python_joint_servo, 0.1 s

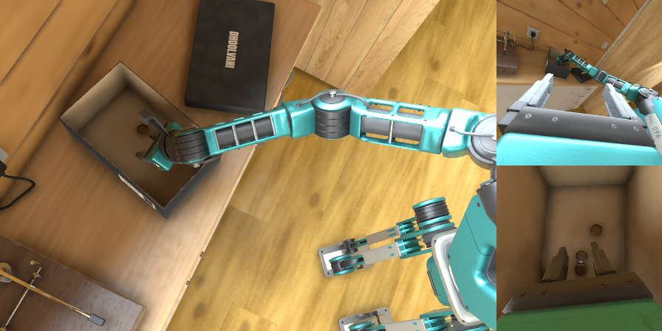R joints 59 34 -46 48 -151 67 51, 659 -459 50, 41 -37 -83, -67 -74 0, 44. L joints 38 47 -7 131 -76 62 9, 374 101 394, 29 -94 -18, -88 -34 34, 94. Torso joints 190. Camera 630 -66 1120, -17 -27 -95, -96 24 10
right.servo_j([1.022, 0.595, -0.797, 0.838, -2.638, 1.175, 0.891])
right.gripper.move(0.044)
left.servo_j([0.669, 0.822, -0.119, 2.293, -1.331, 1.074, 0.154])
left.gripper.move(0.094)
torso.move(0.190)

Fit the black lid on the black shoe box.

right.servo_j([1.025, 0.606, -0.798, 0.867, -2.634, 1.197, 0.896])
